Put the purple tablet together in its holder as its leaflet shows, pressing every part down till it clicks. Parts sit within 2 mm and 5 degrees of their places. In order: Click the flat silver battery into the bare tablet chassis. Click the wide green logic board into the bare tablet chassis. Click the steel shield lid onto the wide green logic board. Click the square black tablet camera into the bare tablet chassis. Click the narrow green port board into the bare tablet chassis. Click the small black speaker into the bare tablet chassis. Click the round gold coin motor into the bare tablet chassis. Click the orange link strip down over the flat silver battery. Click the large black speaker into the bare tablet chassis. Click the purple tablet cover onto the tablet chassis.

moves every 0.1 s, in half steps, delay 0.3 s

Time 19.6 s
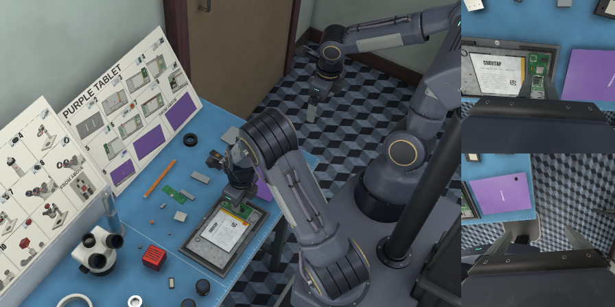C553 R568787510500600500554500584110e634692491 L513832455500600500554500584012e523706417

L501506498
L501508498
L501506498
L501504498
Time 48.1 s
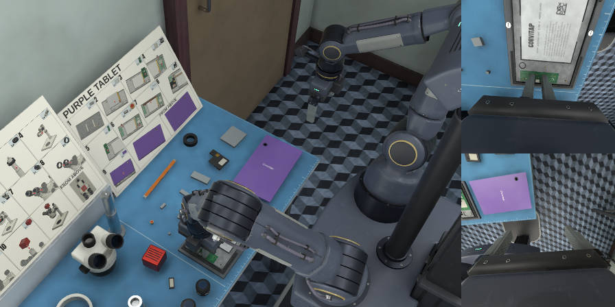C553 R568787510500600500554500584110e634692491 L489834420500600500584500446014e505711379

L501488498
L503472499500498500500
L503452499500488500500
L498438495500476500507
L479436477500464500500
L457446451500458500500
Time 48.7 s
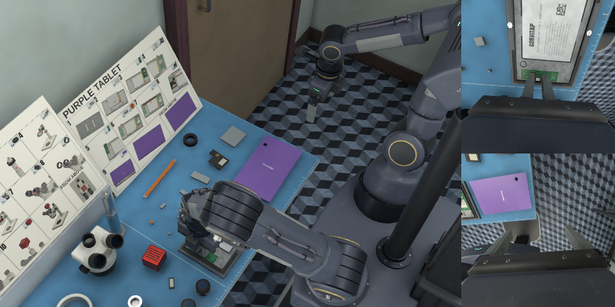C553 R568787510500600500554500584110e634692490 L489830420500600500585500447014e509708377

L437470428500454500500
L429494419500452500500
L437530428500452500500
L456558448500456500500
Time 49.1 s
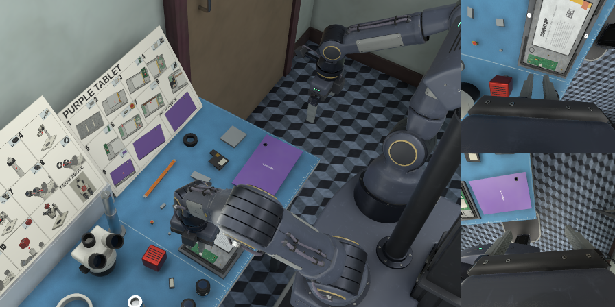C553 R568787510500600500554500584110e634692491 L482818413500600500596500471021e516703369

L478566474499466502500
L496556491499478502500
L503536499500490500500
L502520501500496500500
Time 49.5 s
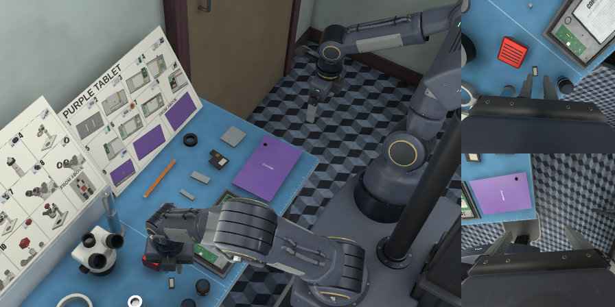C553 R568787510500600500554500584110e634692491 L470826400500600500600500505021e509708369

hold
hold
hold
L503502499
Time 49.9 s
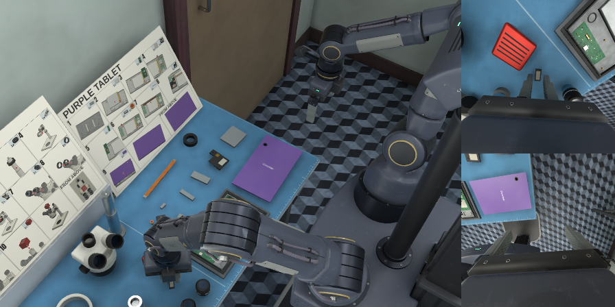C553 R568787510500600500554500584110e634692490 L470833400500600500599500513021e506711371

L503506499
L503510499
L501510498
L501510498
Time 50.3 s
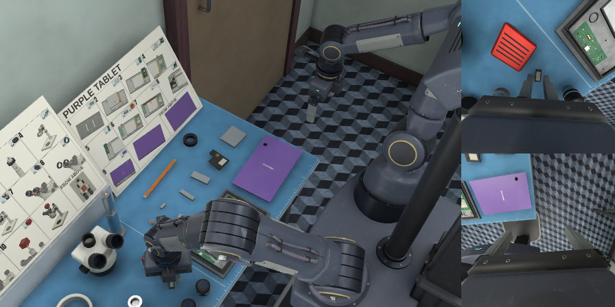C553 R568787510500600500554500584110e634692490 L470834400500600500599500513021e505711371

L501508498
L501506498
hold
L502502501
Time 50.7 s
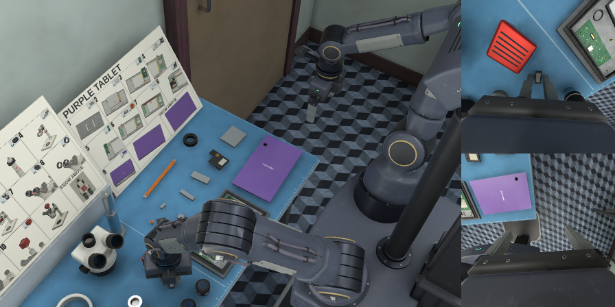C553 R568787510500600500554500584110e634692490 L470836400500600500599500513021e504713371

L502500501499500502488
hold
hold
hold
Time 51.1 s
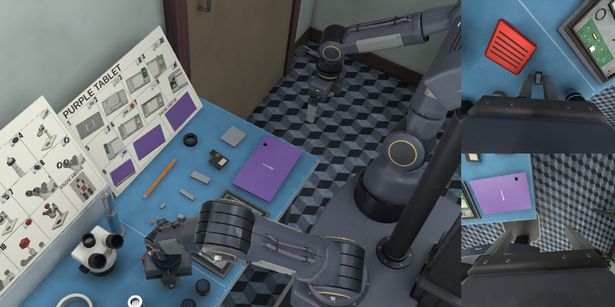C553 R568787510500600500554500584110e634692490 L470837400500600500599500513021e504713372

hold
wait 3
L503486499
L503470499502502501500
L503446499500508500500
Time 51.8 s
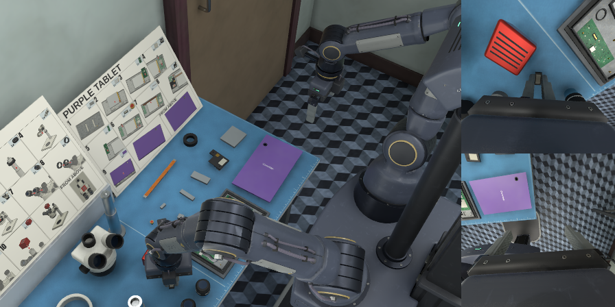C553 R568787510500600500554500584110e634692490 L470837400500600500599500513013e504713372

L505430503500514500500
L523424520500520500500
L546430540500524500500
L571460562500526500500
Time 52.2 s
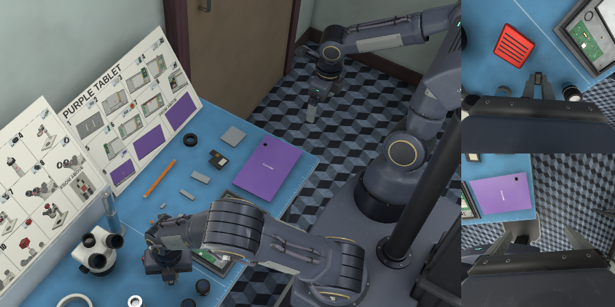C553 R568787510500600500554500584110e634692490 L470829400499600500600501509013e508710370

L587486578501526498500
L593498584501526498500
L595500585500526500500
L595500585500526500500
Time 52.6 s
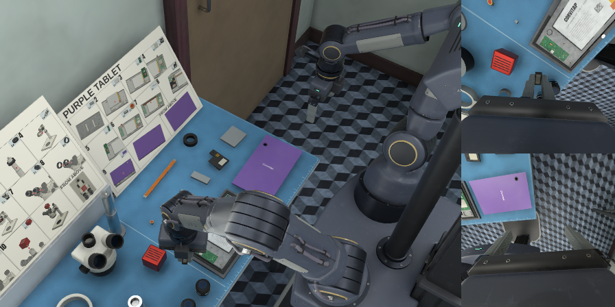C553 R568787510500600500554500584110e634692491 L484817412499600500599501488013e518701371

L594498582501526498500
L596498583501526498500
L594502582501526498500
L588520577500526500500e484516578
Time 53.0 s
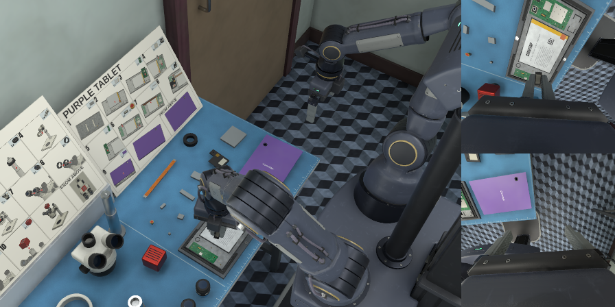C553 R568787510500600500554500584110e634692491 L504817431499600500595500469013e518700380

L569540561500524500500e479526582
L541556537501520498500
L514558512503514499500
L501542498
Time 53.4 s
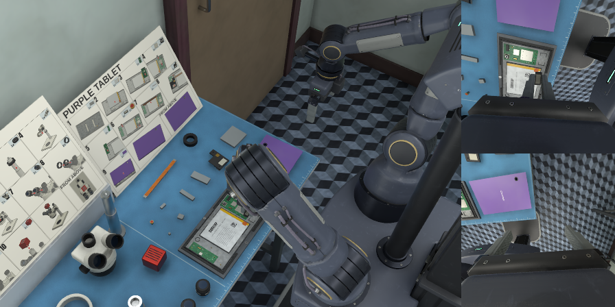C553 R568787510500600500554500584110e634692491 L521820445499600499589500454013e517702392

L500522496
L499508497500500500500
hold
hold
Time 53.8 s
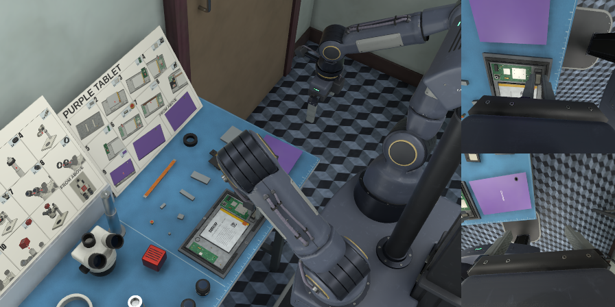C553 R568787510500600500554500584110e634692491 L524831448500600500584500446013e514707404

hold
L501502498
L500504500
L500504500
L501504498
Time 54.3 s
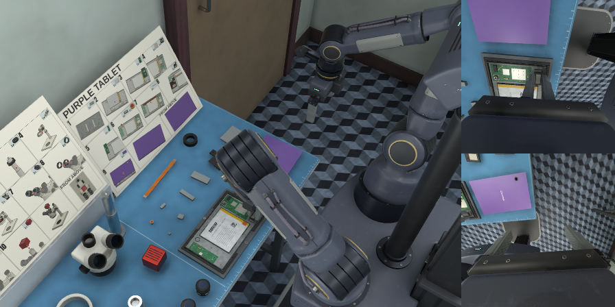C553 R568787510500600500554500584110e634692490 L524832448500600500584500446013e513708405

hold
L503500499500500500515
L501500498500500500506
L501500498
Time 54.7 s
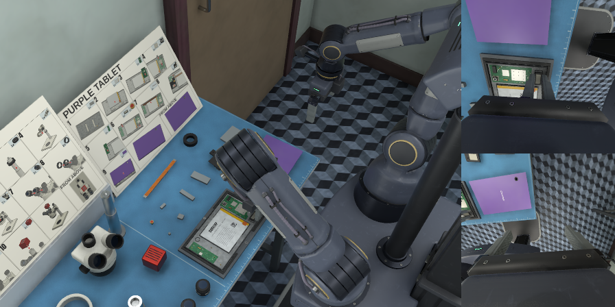C553 R568787510500600500554500584110e634692491 L524833448500600500584500446013e513709406

hold
hold
hold
hold
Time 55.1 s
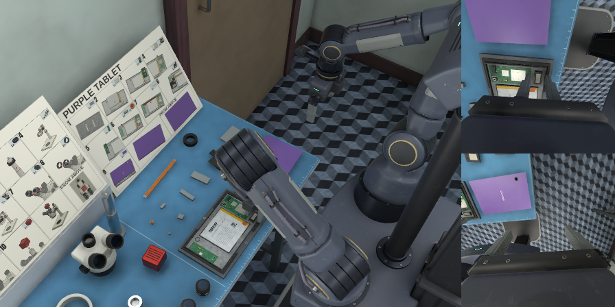C553 R568787510500600500554500584110e634692491 L524833448500600500584500446019e513709406

hold
L500496500
L500492500
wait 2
L501498498
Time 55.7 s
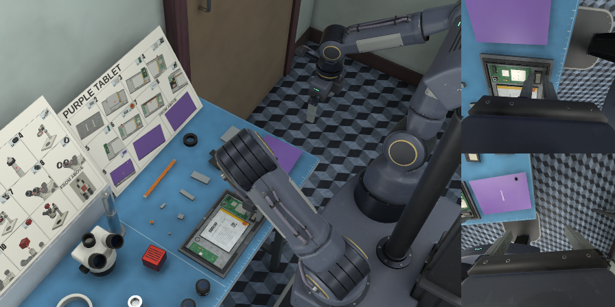C553 R568787510500600500554500584110e634692491 L524832448500600500584500446019e513709406

L501498498500500500481
hold
hold
hold
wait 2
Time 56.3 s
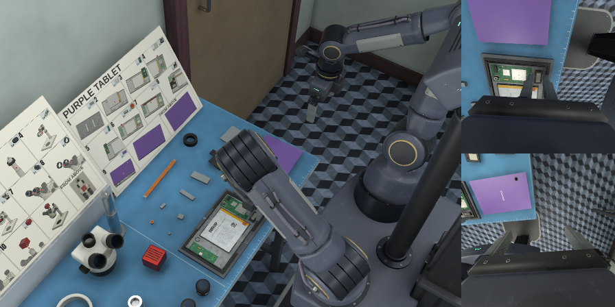C553 R568787510500600500554500584110e634692491 L524832448500600500584500446017e513708406

L501502498
L501504498
L501506498
L501506498
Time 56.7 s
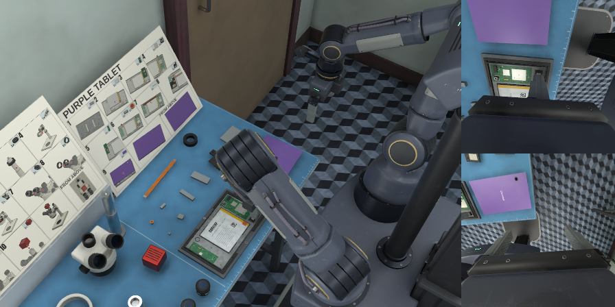C553 R568787510500600500554500584110e634692491 L524832448500600500584500446000e513708406

L501504498
L501504498
L501504498
hold
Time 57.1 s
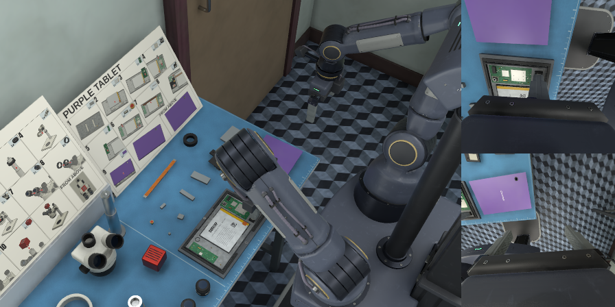C553 R568787510500600500554500584110e634692491 L523833448500600500584500446000e513709407

hold
L501494498
L499480497500498500500
L483464497502490501500
L462456495500480500517
L430466493500470500500
L401480493500464500500
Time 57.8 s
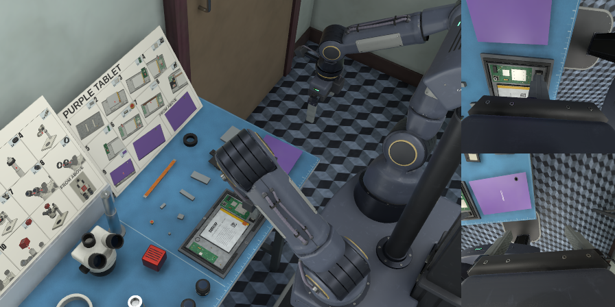C553 R568787510500600500554500584110e634692491 L523831448500600500585500447000e513708405

L386494491500460500500
L381498491500460500500
L382498489500460500500
L380498490499458502500
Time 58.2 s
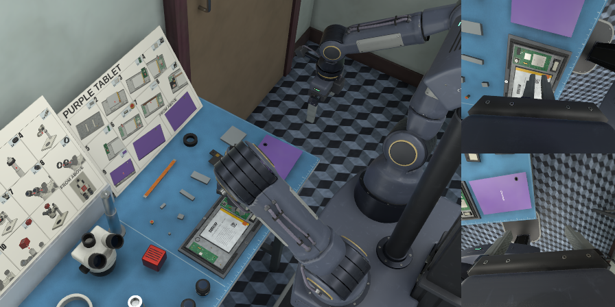C553 R568787510500600500554500584110e634692491 L509825447500600500594500465017e512707396

L380500490501458503500
L386502491501460503500
L384506490500460500500
L395514492500464500500
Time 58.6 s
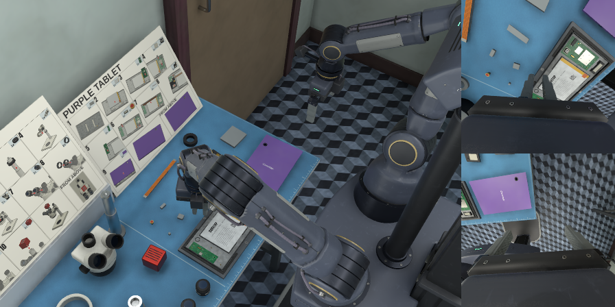C553 R568787510500600500554500584110e634692490 L480824445501600500600499498017e504713393

L426528493499472502500
L465538497501482503500
L488532500501490503500
L498518499
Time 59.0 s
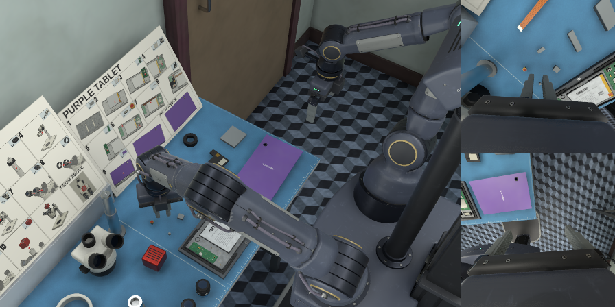C553 R568787510500600500554500584110e634692490 L457827444501600500597499526017e496723396

hold
hold
hold
L500498500
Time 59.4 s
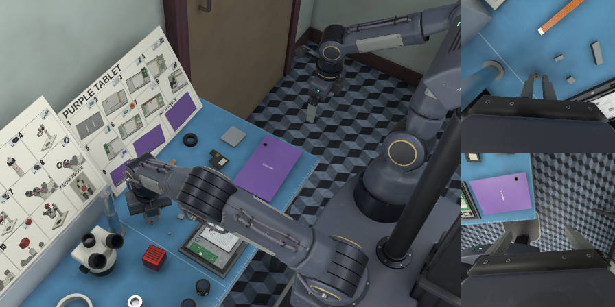C553 R568787510500600500554500584110e635692490 L454833443500600500595500532017e495726397

L497498498
L495502497501500498500
L497506496
L501508498
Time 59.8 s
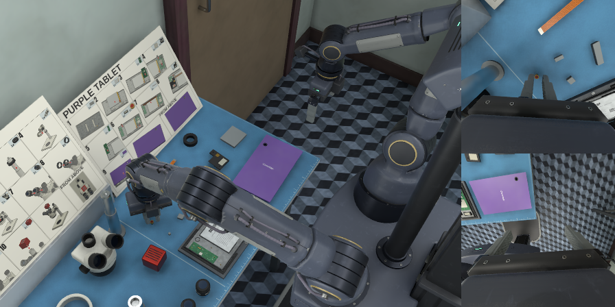C553 R568787510500600500554500584110e634692490 L454833443500600500595500532017e494726397

L503508499
L503506499
L501504498
hold
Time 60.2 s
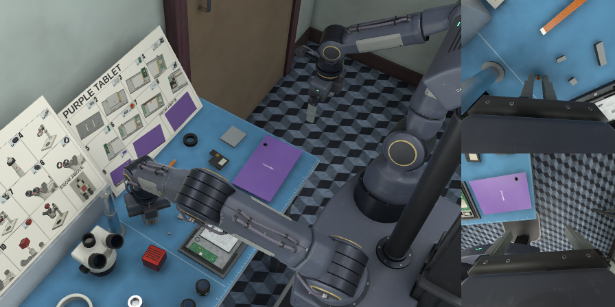C553 R568787510500600500554500584110e634692490 L453834443501600500595499532017e494727397

hold
L503498499500500500491
hold
hold
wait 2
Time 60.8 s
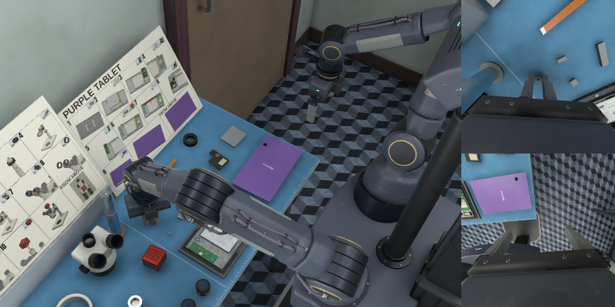C553 R568787510500600500554500584110e634692490 L453835443501600500595499532017e493727397

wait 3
L500486500
L504472497500496500500
L518456492500484500500
L539450483499470502500
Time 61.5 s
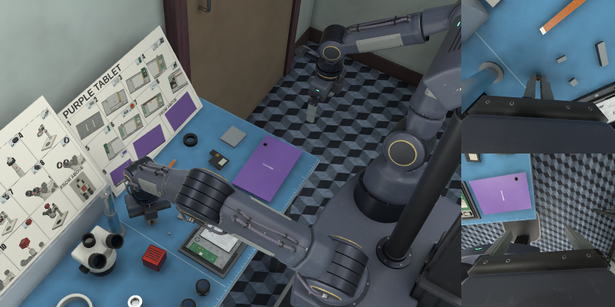C553 R568787510500600500554500584110e634692490 L453835443501600500595499532009e494727397

L571460471499456502500
L600478460500444500500
L615494454500440500500
L610508456500444500500
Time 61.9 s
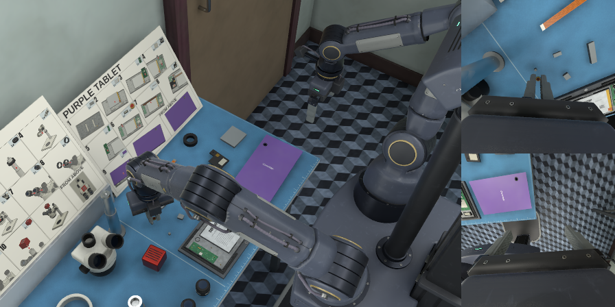C553 R568787510500600500554500584110e634692490 L459826441500600500589500546009e501717394

L580522467501456498500
L547532481501468498500
L522530489
L507520495498496499500
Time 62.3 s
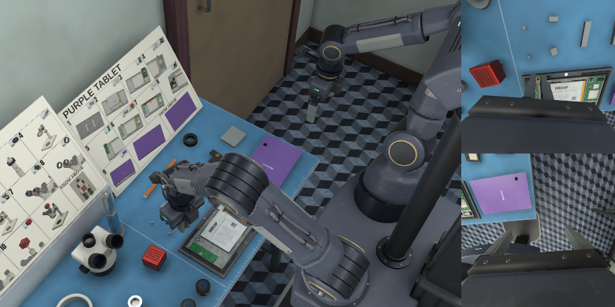C553 R568787510500600500554500584110e634692491 L481826432499600500563500578009e511706392

L501508498
L500502500500500500500
hold
hold
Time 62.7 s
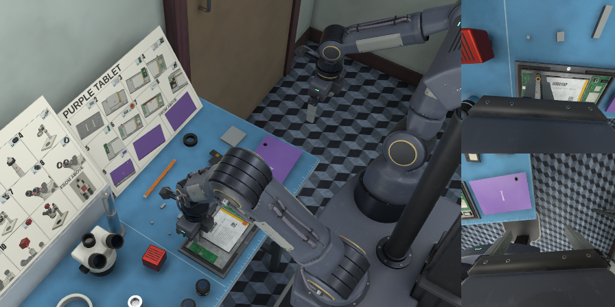C553 R568787510500600500554500584110e634692491 L485832430500600500554500584009e510707395

L503502499
L503504499
L501504498
L501504498
hold
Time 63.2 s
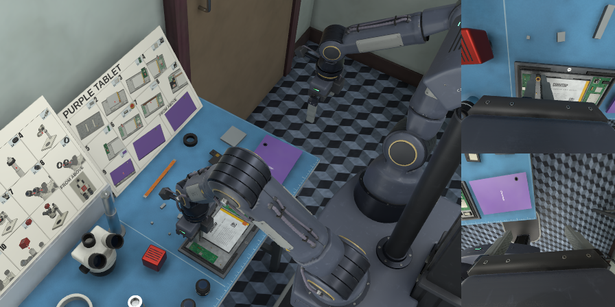C553 R568787510500600500554500584110e634692490 L485832430500600500554500584009e510708395

L501502498500500500506
L501500498
hold
hold
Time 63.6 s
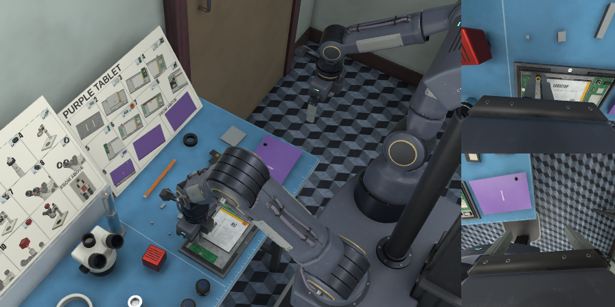C553 R568787510500600500554500584110e634692490 L485833430500600500554500584009e509708396

hold
hold
L501494498
L501492498
L501492498
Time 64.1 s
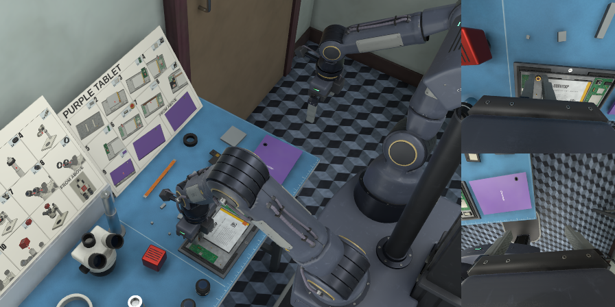C553 R568787510500600500554500584110e634692490 L485833430500600500554500584015e509708396

hold
hold
L501500498500500500485
hold
